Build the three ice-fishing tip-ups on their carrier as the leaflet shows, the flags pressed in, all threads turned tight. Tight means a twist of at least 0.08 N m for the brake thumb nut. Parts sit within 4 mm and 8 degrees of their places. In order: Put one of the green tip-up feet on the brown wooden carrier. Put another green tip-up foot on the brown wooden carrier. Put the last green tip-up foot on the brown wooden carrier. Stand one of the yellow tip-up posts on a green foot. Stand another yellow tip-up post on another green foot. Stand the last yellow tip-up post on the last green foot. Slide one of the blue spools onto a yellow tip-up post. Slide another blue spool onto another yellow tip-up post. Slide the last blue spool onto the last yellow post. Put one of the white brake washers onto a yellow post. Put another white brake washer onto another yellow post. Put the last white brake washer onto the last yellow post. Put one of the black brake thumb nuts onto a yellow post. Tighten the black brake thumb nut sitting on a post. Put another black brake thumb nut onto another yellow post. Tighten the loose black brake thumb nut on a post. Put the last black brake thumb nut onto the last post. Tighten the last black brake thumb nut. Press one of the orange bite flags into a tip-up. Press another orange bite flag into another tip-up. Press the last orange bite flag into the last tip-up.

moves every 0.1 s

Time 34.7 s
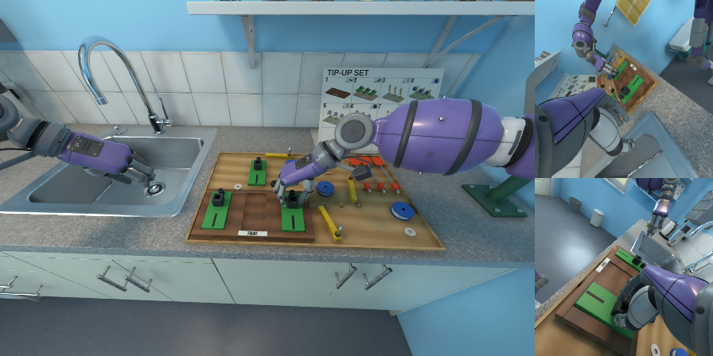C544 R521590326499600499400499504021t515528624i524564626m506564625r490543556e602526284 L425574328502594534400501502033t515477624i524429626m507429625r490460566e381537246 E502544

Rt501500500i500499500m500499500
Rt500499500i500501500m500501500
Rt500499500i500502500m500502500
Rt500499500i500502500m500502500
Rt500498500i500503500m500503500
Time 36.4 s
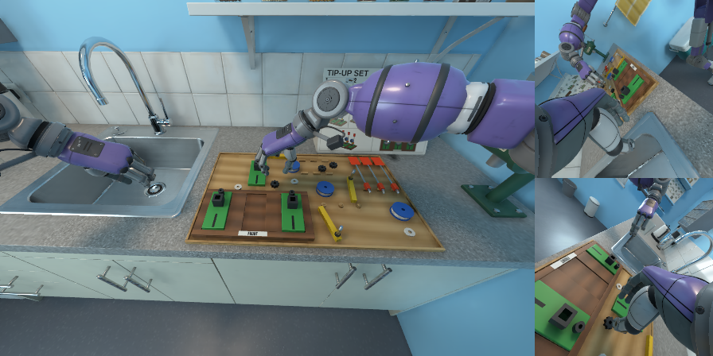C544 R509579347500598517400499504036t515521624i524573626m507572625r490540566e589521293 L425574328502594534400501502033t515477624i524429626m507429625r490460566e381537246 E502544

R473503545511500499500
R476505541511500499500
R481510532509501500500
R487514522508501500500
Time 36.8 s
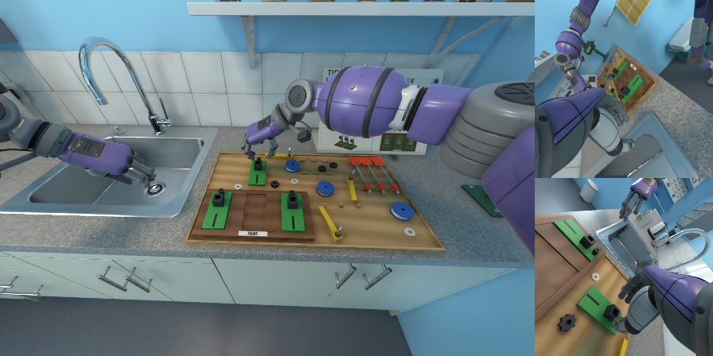C544 R499581364501595531400500504036t515521624i524573626m506572625r490540566e574525299 L425574328502594534400501502033t515477624i524429626m507429625r490460566e381537246 E502544

R492516513506500500500e488507504
R496515506504500500500
R499508503
R500503500501500500500
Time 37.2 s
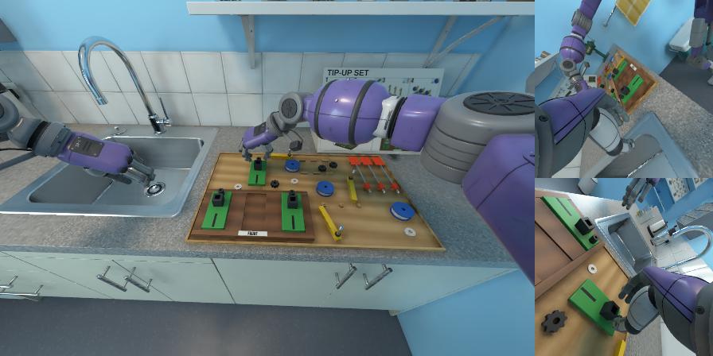C544 R497586368502593537400500504036t515521624i524573626m506572625r490540566e571528300 L425574328502594534400501502033t515477624i524429626m507429625r490460566e381537246 E502544

hold
hold
R501510501
R501519502501500500500t500503500i500496500m500497500
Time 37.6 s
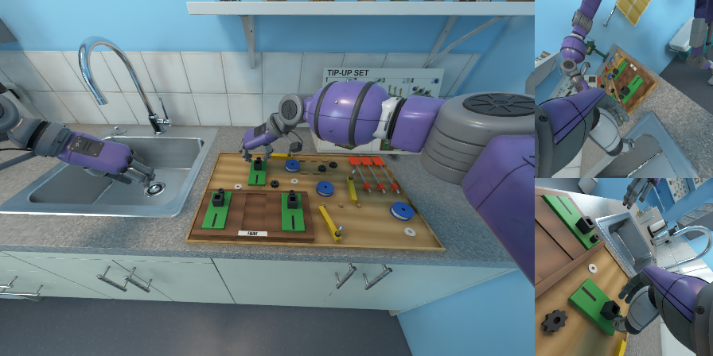C544 R497588368502593537400500504036t515521624i524573626m506572625r490540566e571529300 L425574328502594534400501502033t515477624i524429626m507429625r490460566e381537246 E502544

R500520501t500505500i500493500m500495500
R500515500i500493500m500495500
R500509499t499504500i500493500m500495500
Rt499504500i500498500m500495500
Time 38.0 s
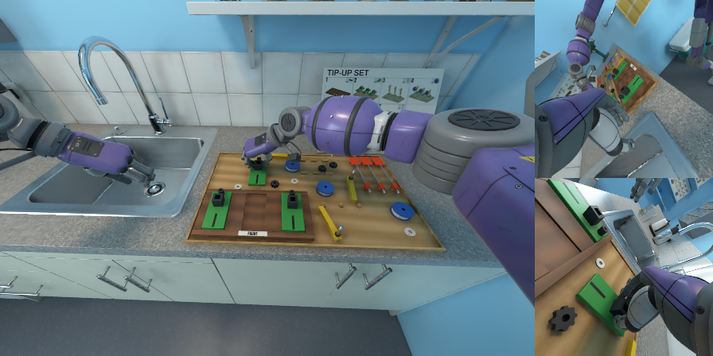C544 R497594368501592538400500504025t515526624i524566626m506567625r490540566e570533300 L425574328502594534400501502033t515477624i524429626m507429625r490460566e381537246 E502544

Rt500501500m500495500
Ri500497499m500499500
Rt501508498i499493498m500497498r500500499
R501502500t501515496i499490498m499494497r500500497
Rt502520494i498489497m499491496
Rr500500497
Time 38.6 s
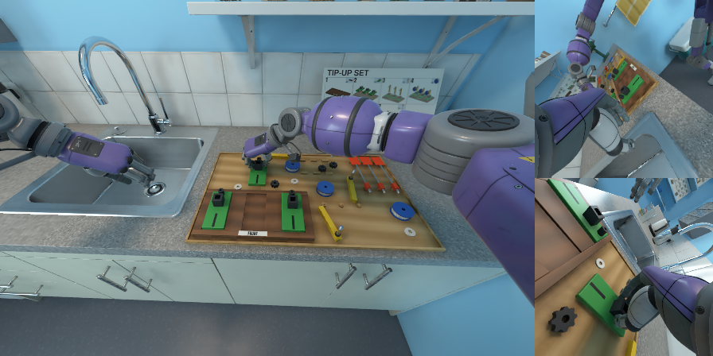C544 R497594368501592538400500504021t515527624i524564626m506564625r490540564e570533300 L425574328502594534400501502033t515477624i524429626m507429625r490460566e381537246 E502544

R501501500500500499500i498489497r500500497
R501497500
R501492499r500500497
R500484496t501513497i500492498m500494498
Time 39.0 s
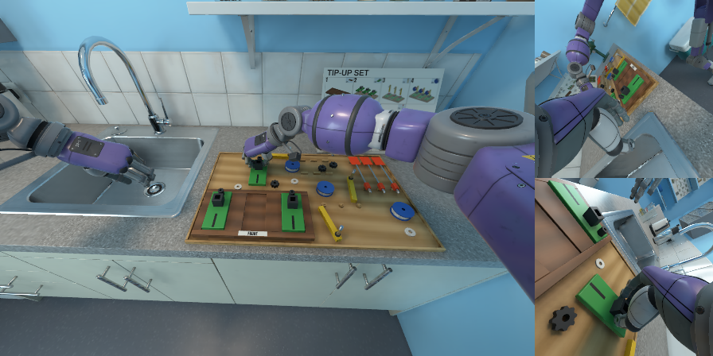C544 R497593368502592538400500504021t515528624i523563626m506564625r490540560e571532300 L425574328502594534400501502033t515477624i524429626m507429625r490460566e381537246 E502544

R500479491r500501497e508481498
R500480483 L500500500
R500484473r500501498
R499489463t501516496i498491497r500501498
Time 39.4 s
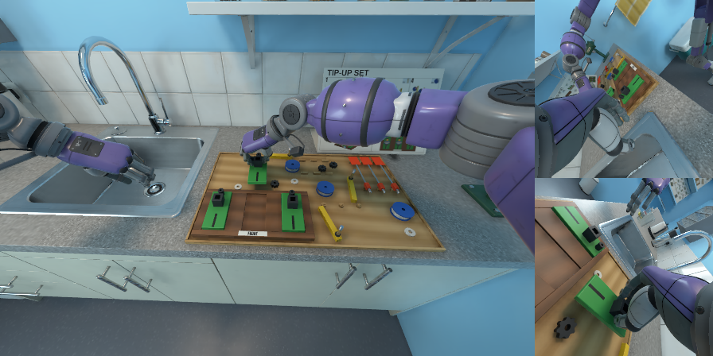C544 R497585363502592538400500504021t515527624i524563626m506564625r490541557e576523298 L425574328502594534400501502033t515477624i524429626m507429625r490460566e381537246 E502544

R499492455t501518495i498490497m500493497r500501499e520475490
R499494452t502519494i498489496m500492497r500501499e518474489
R499494451499499500500e516476489
R500497455e511481491
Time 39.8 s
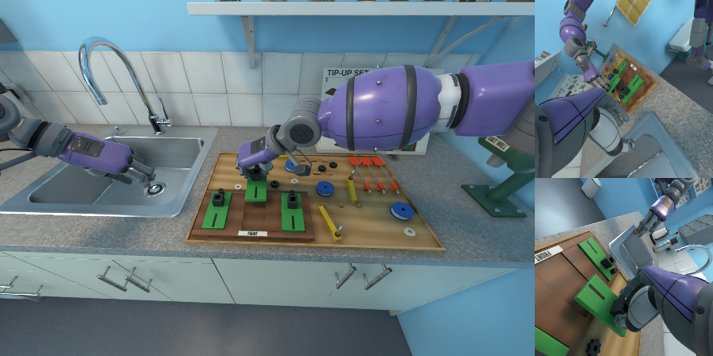C544 R497582341502592539400500503021t514528624i524563626m507564625r490543556e583513294 L425574328502594534400501502033t515477624i524429626m507429625r490460566e381537246 E502544

R500501461i498490497
R499506471
R499513480
R499514489t502516495i499491497m499493497
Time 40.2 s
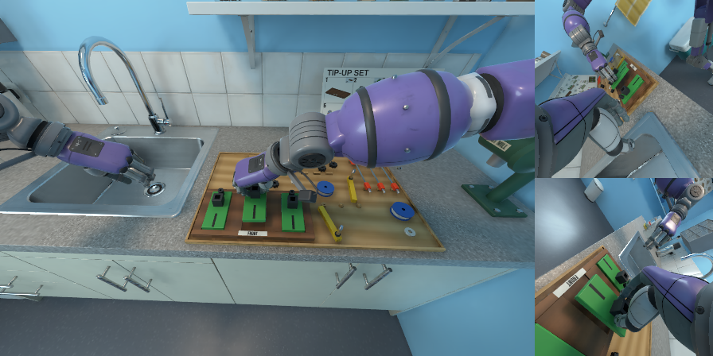C544 R496584328502592538400500503021t515528624i524563626m507564625r490543556e586511292 L425574328502594534400501502033t515477624i524429626m507429625r490460566e381537246 E502544

R500513495t502513497i499492498m499494498
R500507498
hold
R500500500
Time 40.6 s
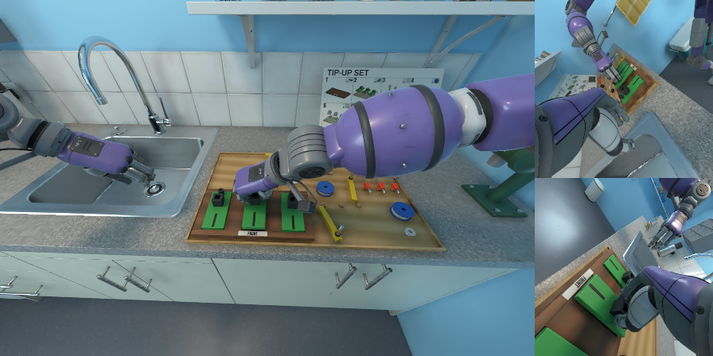C544 R496587326502593538400500503021t515527624i524563626m506564625r490543556e587514293 L425574328502594534400501502033t515477624i524429626m507429625r490460566e381537246 E502544

hold
R500500500500500501500
hold
R500500500
R499500501498500500500
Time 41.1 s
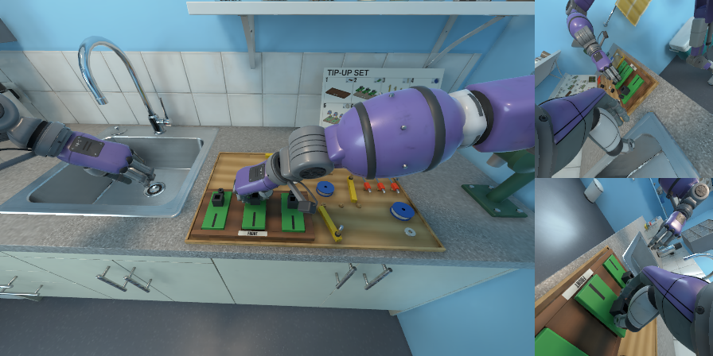C544 R496587326501593538400500503021t515527624i524563626m506564625r490543556e587514292 L425574328502594534400501502033t515477624i524429626m507429625r490460566e381537246 E502544

R499501501497500501500
R499502501
R500503501499500501500
R500504500
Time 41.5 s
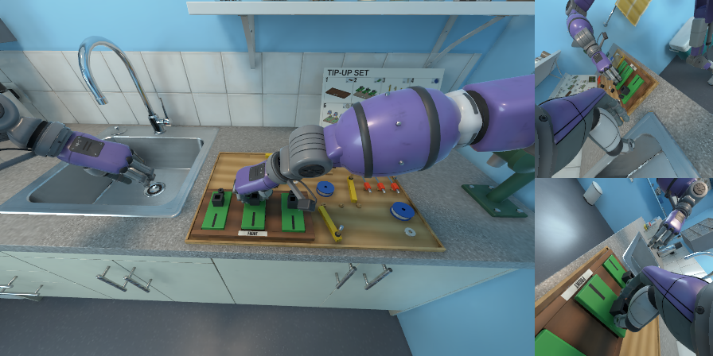C544 R496588327500594535400498503021t515527624i524563626m506564625r490543556e587515293 L425574328502594534400501502033t515477624i524429626m507429625r490460566e381537246 E502544

R500505500
R500505500
R500504500
R500502500
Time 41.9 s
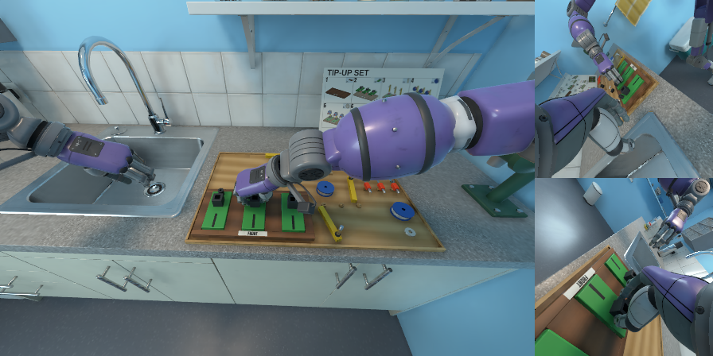C544 R496590327499594535400498503021t515527624i524563626m506564625r490543556e587516293 L425574328502594534400501502033t515477624i524429626m507429625r490460566e381537246 E502544

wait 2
Rt501507498i499496499m500497499
Rt501500500i500499500m500499500
Rt500499500i500501500m500501500
Rt500499500i500502500m500502500
Rt500498500i500503500m500503500
Rt500498500i500503500m500503500
Rt500496500i500508499m500505500r500499504
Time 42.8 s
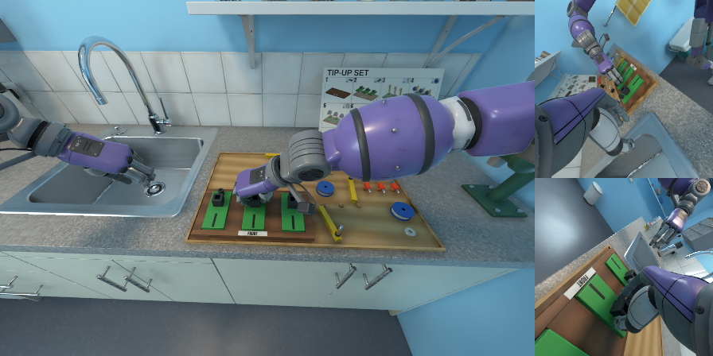C544 R496590327499594535400498503028t515524624i524566626m506567625r490543556e587516293 L425574328502594534400501502033t515477624i524429626m507429625r490460566e381537246 E502544

Rt500498500i500508499r500498506
R500495500500501500500i500504500r500498507
R501488501500502500500t500505500i500496500m500497500r500499507e499488498
R502482504499505501500t500506500i500495500m500495500
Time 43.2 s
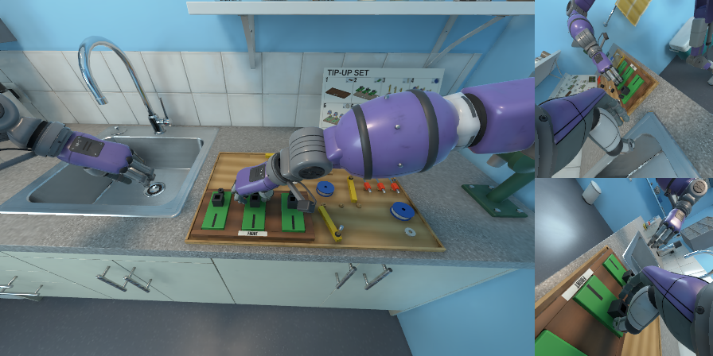C544 R496588327500594535400498505033t515523624i524572626m506570625r490540564e587514292 L425574328502594534400501502033t515477624i524429626m507429625r490460566e381537246 E502544

R504480508498510502500t500506500i500494500m500495500
R508481517497516503500t500501500i500499500m500499500
R511485524496520503500t501505499i500497499m500497499r500500499
R514487530496523504500t500502500i500497500m500499500r500499500
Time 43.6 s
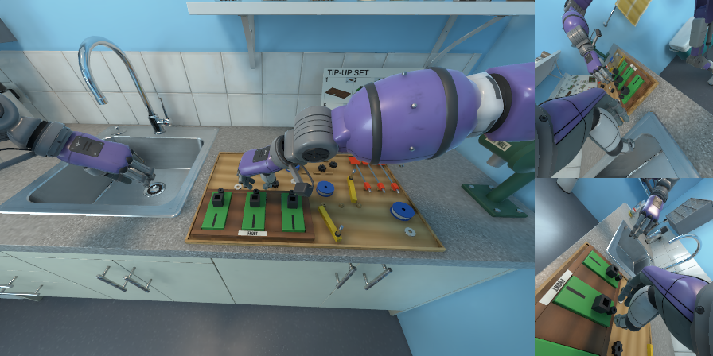C544 R499580333503595531404495526023t515528624i524567625m506565625r490540566e588512291 L425574328502594534400501502033t515477624i524429626m507429625r490460566e381537246 E502544

R516490533496524504500t500505499i500497500m500497499r500500499
R517493535496525505500t501511497i499494499m500495498r500500497e498500501
R517495534496525504500t500499500i500499500m500500501r500500501e496500502
R517495535496525504500i500501500m500502501e495502503
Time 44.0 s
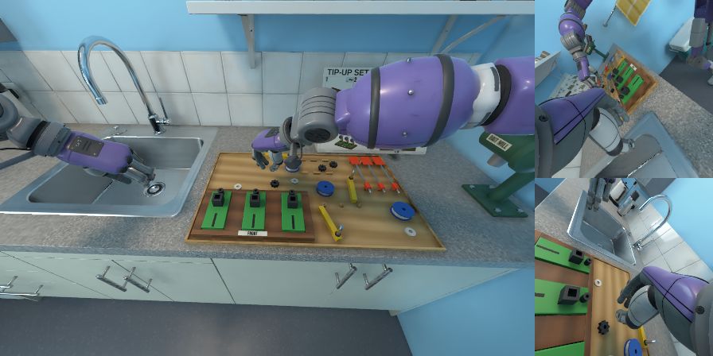C544 R507577347507597522420492560010t516536623i523561625m506561624r490540564e588512291 L425574328502594534400501502033t515477624i524429626m507429625r490460566e381537246 E502544

R517496535496524504500r500500502
R517500534496524504500
R517500535497525504500
R517503534497525504500
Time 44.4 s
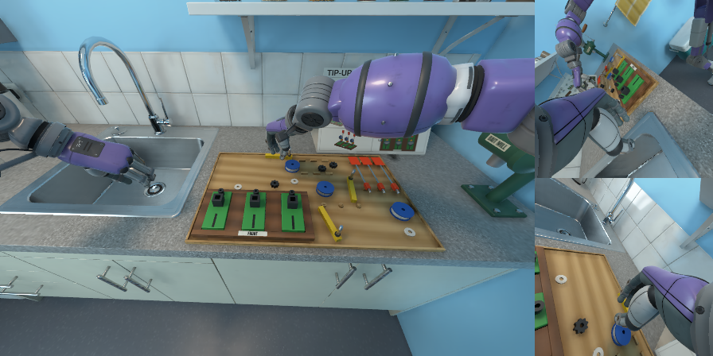C544 R514577362507599513448493585019t515530624i523564625m506564625r490540566e585515294 L425574328502594534400501502033t515477624i524429626m507429625r490460566e381537246 E502544

R516505534496524504500e483505508
R516506535496524504500e479505509
R515507534497524504500
R514509532497524504500
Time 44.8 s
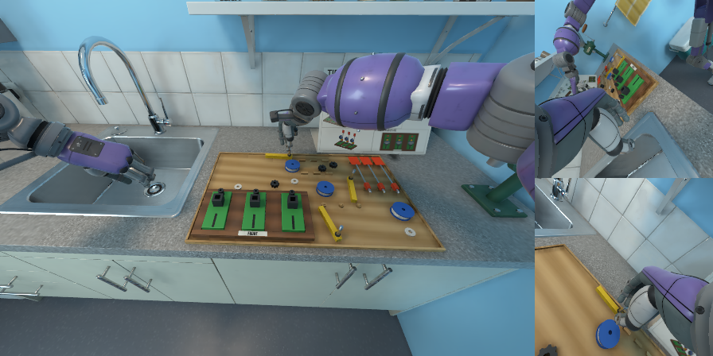C544 R521579377504600505482496598019t515530624i523564625m506564625r490540566e576517297 L425574328502594534400501502033t515477624i524429626m507429625r490460566e381537246 E502544

R513510531497522504500
R510510522497517503500
R506508512499510501500
R502504505500505500500
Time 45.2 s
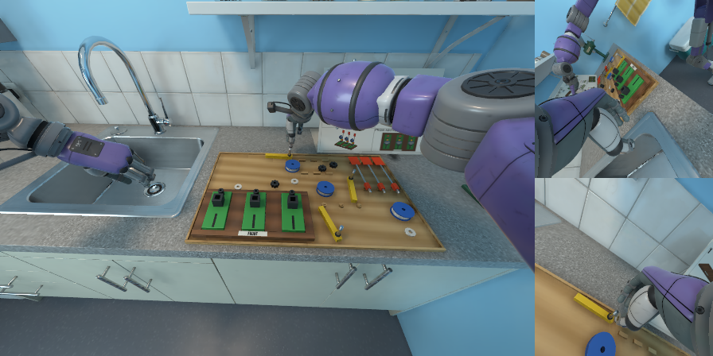C544 R525583386500600500508500600019t515530624i523564625m506564625r490540566e567523300 L425574328502594534400501502033t515477624i524429626m507429625r490460566e381537246 E502544

hold
hold
R500505500
R500510500501500500500
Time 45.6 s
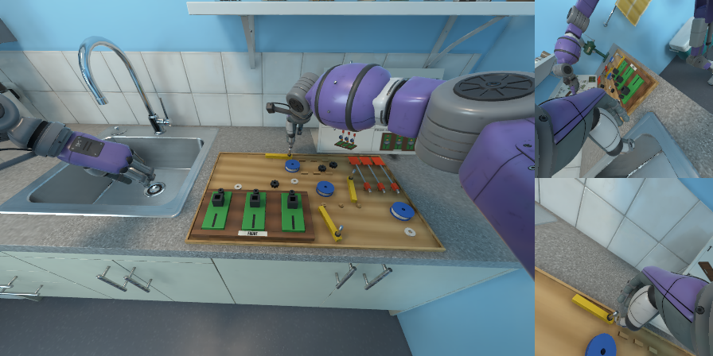C544 R526584386500600500509500600019t515530624i523564625m506564625r490540566e566523301 L425574328502594534400501502033t515477624i524429626m507429625r490460566e381537246 E502544

R500513499
R500512500t500502500i500499500m500498500
R500511500t500504500i500497500m500495500
R500509500i500497500
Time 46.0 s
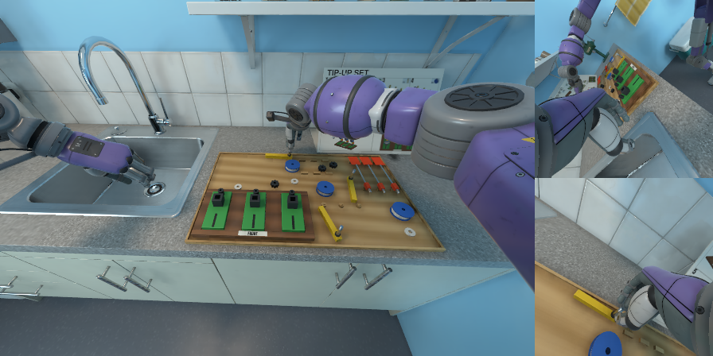C544 R526589386500600500509500600016t515532624i523563625m506562625r490540566e566526301 L425574328502594534400501502033t515477624i524429626m507429625r490460566e381537246 E502544

R500505500t500504500i500496500m500495500
Rt500503500i500496500m500495500
Rt500503500i500496500m500495500
Rt500503500i500496500m500495500
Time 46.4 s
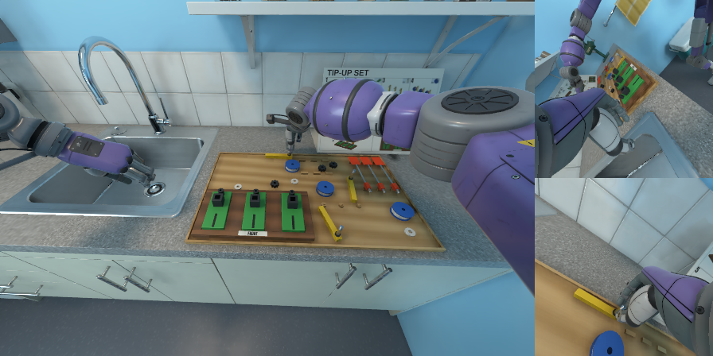C544 R526590386500600500509500600007t515535624i523558625m506556625r490540566e566527301 L425574328502594534400501502033t515477624i524429626m507429625r490460566e381537246 E502544

Rt500503500i500496500m500495500
Rt500504500i500496500
Rt500499500i500495500
Rt500502499i500499499m500499499
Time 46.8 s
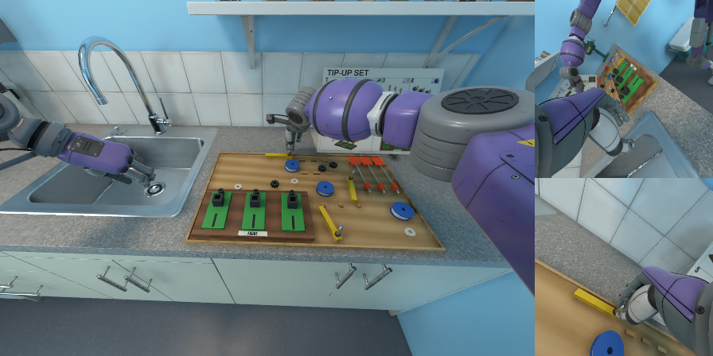C544 R526590386500600500509500600000t515537625i524554626m506551626r490540566e566527301 L425574328502594534400501502033t515477624i524429626m507429625r490460566e381537246 E502544

Rt501507497i499498498m500497498r500500498
Rt501512496i499497498m500496498r500500497
Rr500500497
Ri499495498r500500497
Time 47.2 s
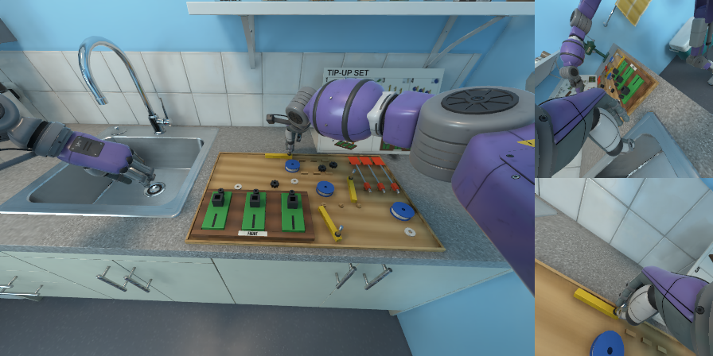C544 R526590386500600500509500600000t515541623i524555625m506549624r490540563e566527301 L425574328502594534400501502033t515477624i524429626m507429625r490460566e381537246 E502544

Rm499497498r500500497
Rr500500497
Rr500500497
Rt501504499i499497499m500499500r500501497
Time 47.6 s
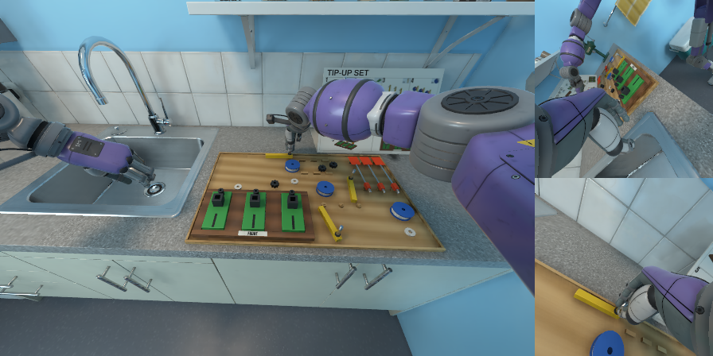C544 R526590386500600500509500600000t515543623i524554625m505548623r490540560e566527301 L425574328502594534400501502033t515477624i524429626m507429625r490460566e381537246 E502544

R497500497e499495500
R494500494r500501498
R491499493r500501499
R491500492500500499500r500501499
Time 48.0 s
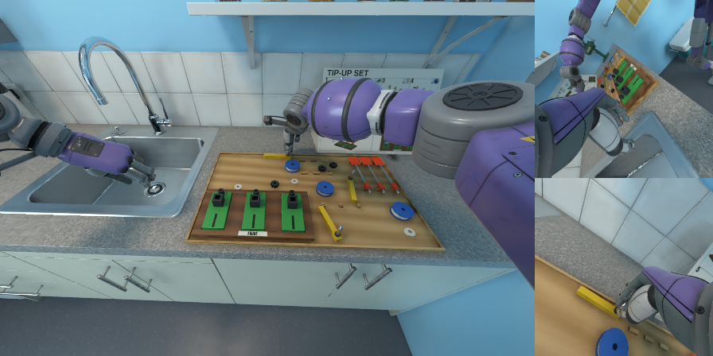C544 R523591384500600500509500600000t516542623i524554625m505548624r490542557e566526301 L425574328502594534400501502033t515477624i524429626m507429625r490460566e381537246 E502544

R491500493r500501499
R492500494t500503499
R496500496500501500500t500499500i499500500m501504501r500500502
R498500498t499492501i500505500m501511502r500499505
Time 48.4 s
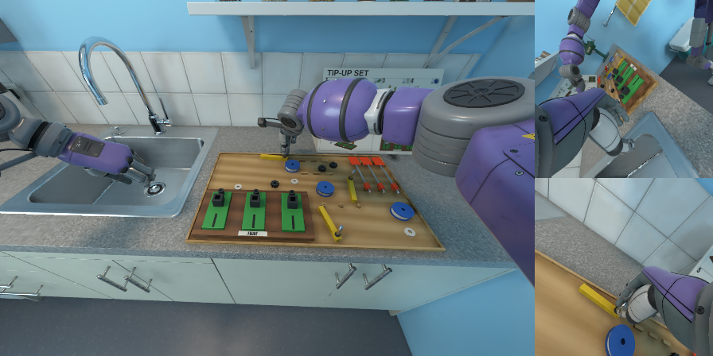C544 R520591382501600501510499600000t516542623i524555625m506548623r490542557e566525301 L425574328502594534400501502033t515477624i524429626m507429625r490460566e381537246 E502544

Rt499488502i501509501m501516502r500499505
Rt499489501i500507500m500515502r500499506
Ri499504499m500513501r500499505
Ri498501499m500509501r500499504
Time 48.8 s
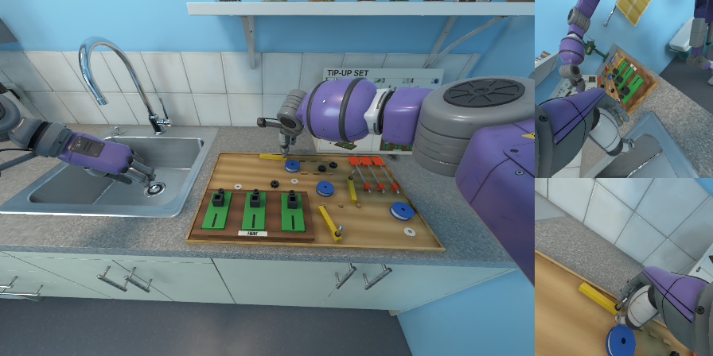C544 R520591382501600501510499599019t515530624i525566626m506564625r490541564e565525301 L425574328502594534400501502033t515477624i524429626m507429625r490460566e381537246 E502544

hold
hold
Ri499498500m501502501
R500499500i499497499m501501501
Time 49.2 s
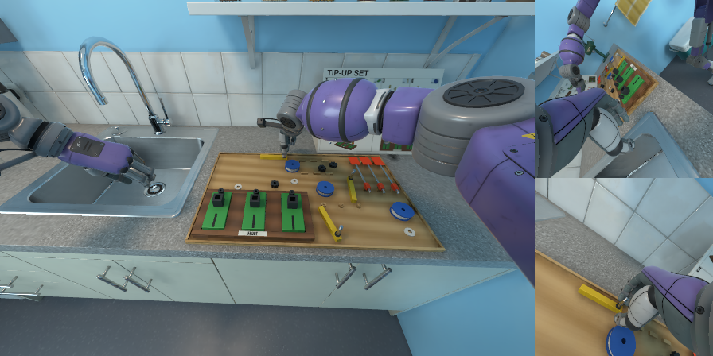C544 R520591382501600501510499599023t515530624i524567626m506567625r490540566e565525301 L425574328502594534400501502033t515477624i524429626m507429625r490460566e381537246 E502544

R500494500i499496499
R500488500m501500500
R500485500
R500485500i499497500m501499501
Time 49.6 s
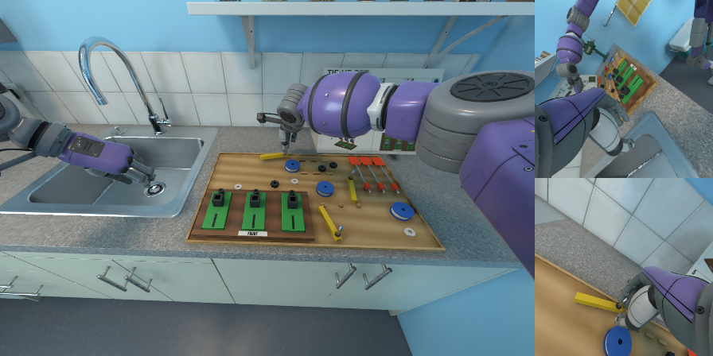C544 R520587382501600501510499599021t515529624i524565625m506567625r490540566e566523301 L425574328502594534400501502033t515477624i524429626m507429625r490460566e381537246 E502544

R500491500i499497500
R500497500m501498500
hold
Rm500499500
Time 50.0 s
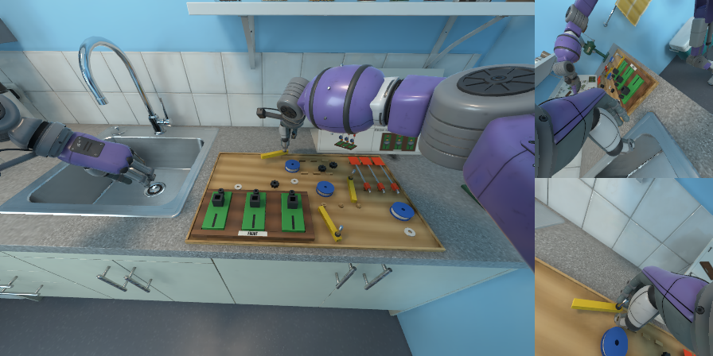C544 R520584382501600501510499599020t515529624i523563625m507565626r490540566e566522300 L425574328502594534400501502033t515477624i524429626m507429625r490460566e381537246 E502544

Rm500499500
R500499501500499500500t500497500i499503500m500502500
R499495503501497501500
R498492505502493501500i499504500
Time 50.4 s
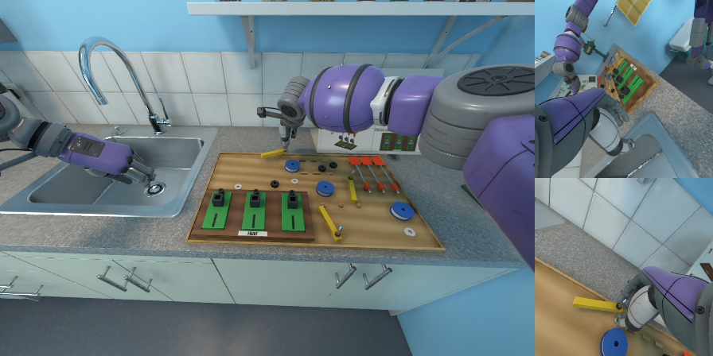C544 R520583382500600501508499600024t515527624i523565625m506567626r490540566e566522300 L425574328502594534400501502033t515477624i524429626m507429625r490460566e381537246 E502544

R497490505503488501500
R498491505504484502500m501500499
R498493505504481503500e512500498
R498496505504482503500i500500499e511504498
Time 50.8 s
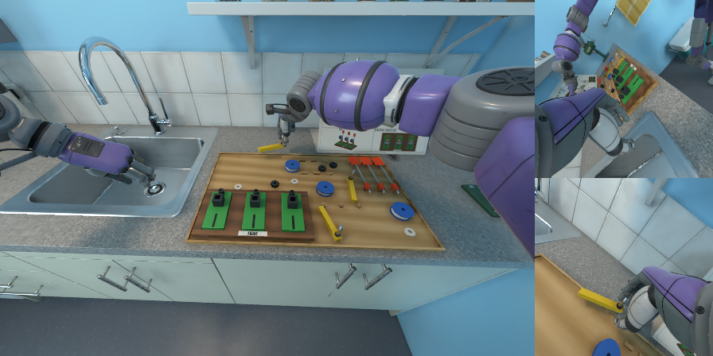C544 R519580385497600506486494599026t515527624i523568626m506567625r490540566e570522300 L425574328502594534400501502033t515477624i524429626m507429625r490460566e381537246 E502544

R498499503503486502500e508506499
R499503502502491501500i500498500
R500501501501496501500m501501501
Ri499497500
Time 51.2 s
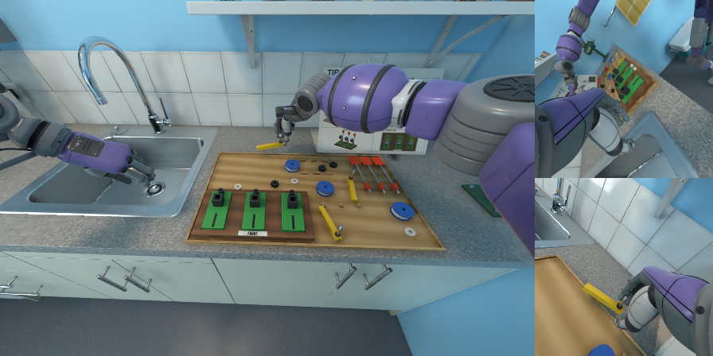C544 R518580386494599508472490595026t515527624i524569626m506566625r490540566e573523299 L425574328502594534400501502033t515477624i524429626m507429625r490460566e381537246 E502544

hold
Ri499497499
hold
Ri499497499m500502501 Lt503499500i500497500
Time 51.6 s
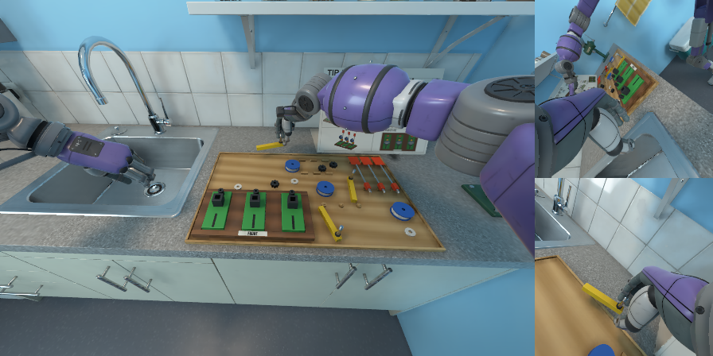C544 R518580386494599508472490595025t515526624i524568625m507566625r490540566e573524299 L425574328502594534400501502033t515477624i524429626m507429625r490460566e381537246 E502544

Lt526486498i501482500m500489503r500500505
Ri499497500 Lt546466487i502459494m500465503r499494529
Lt547448470i502441478m499435489r495457553
Lt522441458i501453476m498436477r488407532
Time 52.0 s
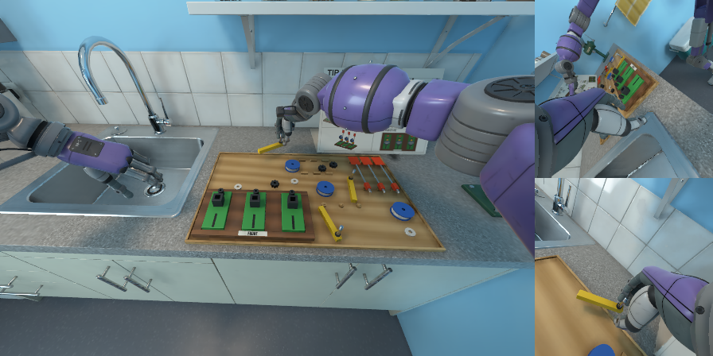C544 R518580386494599508472490595025t515526624i524566625m506567625r490540566e573524299 L425574328502594534400501502043t563446612i526386619m507390628r488452601e381537246 E502544

Lt494451462i501471479m498458476r491408502
Lt486471478m499483485r500442478
Lt493490493i499500500m499499499r503489493
Ri499500499 Lt498506506i494521518m499520514r503505504
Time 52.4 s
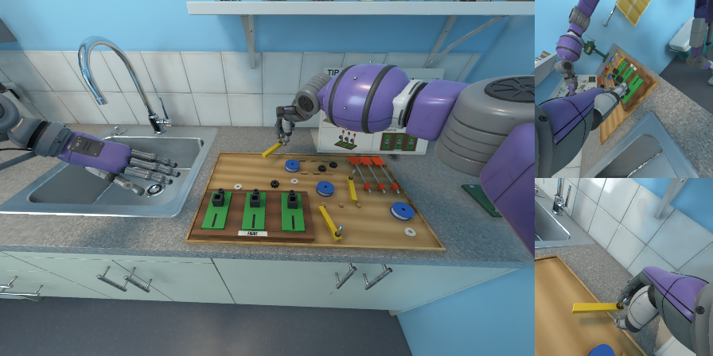C544 R518580386494599508472490595025t515526624i524565625m506568626r490540566e573524299 L425574328502594534400501502030t560398575i527358599m505349604r481360603e381537246 E502544

Ri499501500 Lt495520513i490552528m499566520r503540518
Ri499501500 Lt484533512i492578522m501596488r506582499
Rm501499500 Lt471542502i497567508m502579454r507585463
Ri499501500 Lt470538493i500538498m504537453r505552449
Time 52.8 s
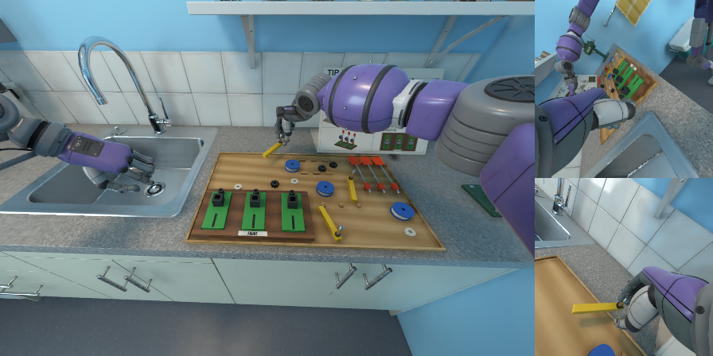C544 R518580386494599508472490595026t515526624i523566625m506569626r490540566e573524299 L425574328502594534400501502000t542430588i516435628m505449599r488446603e381537246 E502544

Rm501498499 Lt481523493r502514466
Ri500501500 Lt490512497m500501493
Lt497504498r500500495
Rm500498499 Lt498503498i501505499r500500496
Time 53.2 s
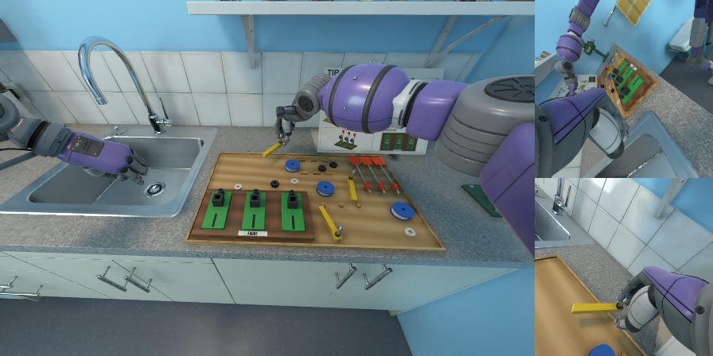C544 R518580386494599508472490595025t515526624i524566625m507568625r490540566e573524299 L425574328502594534400501502000t522455582i516447626m506457575r490460569e381537246 E502544

hold
R498502497500498500500i499502500 L507501504500499499500
R496504492500495501500m501498500 L516503510
R494507488499491502500 L528506518499496496500e508514520
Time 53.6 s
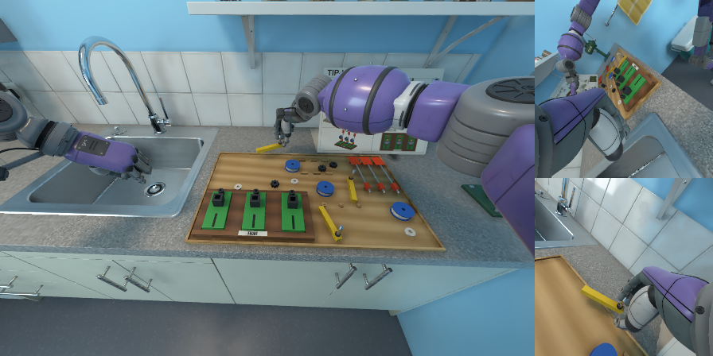C544 R518580385494599508470490595026t515526624i524568625m506566625r490540566e574524299 L427574329502594534400502502000t521456580i517452625m506457574r490460566e382539248 E502544

R492510485498489502500 L539508525497491493500
R491511483498488502500i500498500 L545509528496488490500
R491510484498489503500i500497500m500503501 L545509528496488489500
R491510485498490503500i500496500 L545509528496488488500
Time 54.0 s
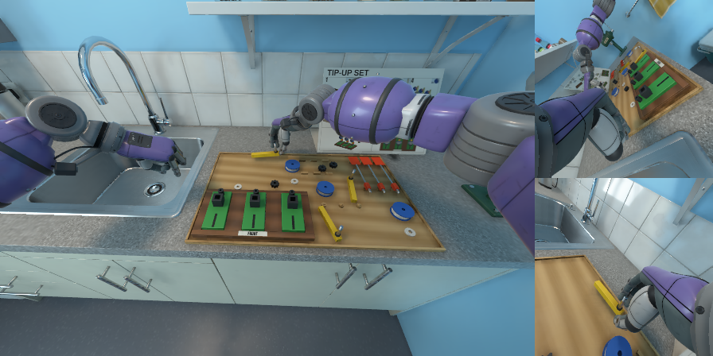C544 R513585377489599504454491588025t515526624i524569626m507564624r490540566e578528298 L446578341510595530402515486000t521456580i517452625m506457574r490460566e388548261 E502544

R493510487499491502500m500504501 L545510528496487488500
R496510492i499496499m500504501 L545511527496487488500
R499509497 L546511528497488487500e523517523
R499507500m500503501 L544510528497488488500
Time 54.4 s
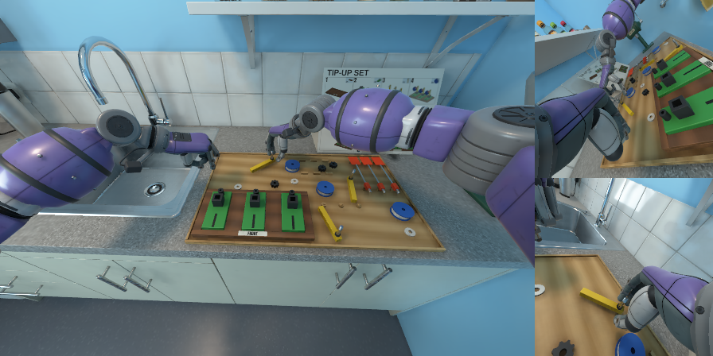C544 R511589374487599502447491584025t515526624i524567626m506567625r490540566e579531297 L464582351520594526409528469000t521456580i517452625m506457574r490460566e398556272 E502544

R500507500 L545510528496488488500
R500505500500499500500 L544510527496489488500
Rm501500501 L545511528497489488500
Rm501499500 L542512526497489489500
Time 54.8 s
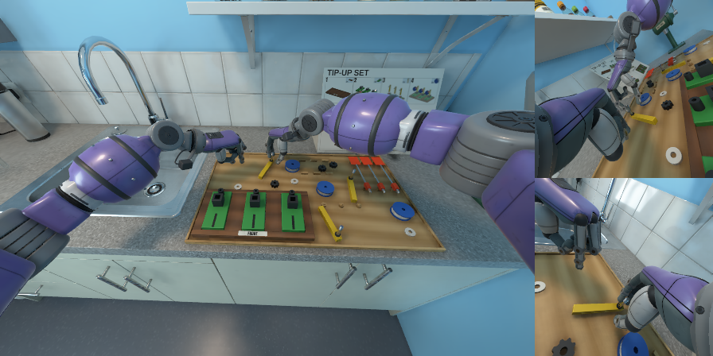C544 R511591374487599502446491584026t515526624i524565625m506569626r490540566e579532297 L486587365534591525423542451000t521456580i517452625m506457574r490460566e411563281 E502544

Ri499500500 L539513525497490489500
Rm500498500 L527511518498493492500
Ri500501500 L516510511499495495500
L506506505499497497500
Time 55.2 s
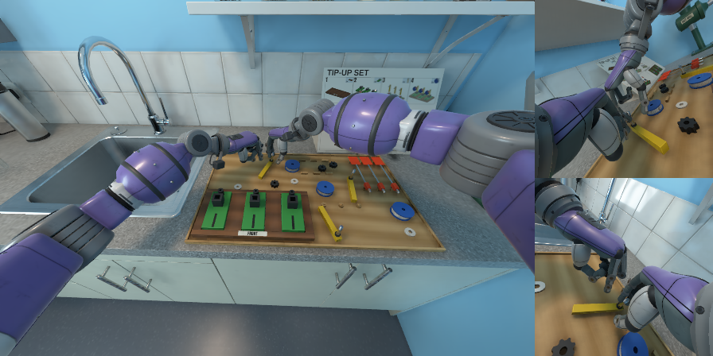C544 R511591374487599502446491584025t515526624i523565625m506568626r490540566e579532297 L499591373542587526435548442000t521456580i517452625m506457574r490460566e422568286 E502544

Ri500502500m500498499
Ri500502501
hold
hold
